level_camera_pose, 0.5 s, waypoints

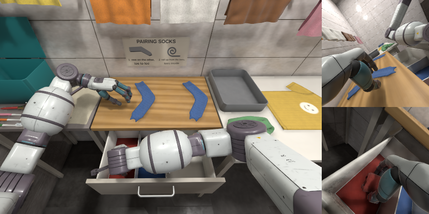R -190 748 278, 3 99 -15, -26 15 96, 73, tips 21 11 153, 30 104 155, 6 105 154. L -187 507 499, 50 86 0, -86 50 0, 36, tips 21 -30 154, 30 -86 155, 6 -86 155. Base. Head 0 48. Camera 1408, 0 74 67, 100 0 0
R453687319503599485474515596073t500500500i500500500m500500500 L453627375550586500414550500036t500500500i500500500m500500500 B500500500 E500500

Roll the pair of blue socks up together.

R453675319503599486474515596072 L453627375550587501413550500037t500501500i500499500m500499500 E500499
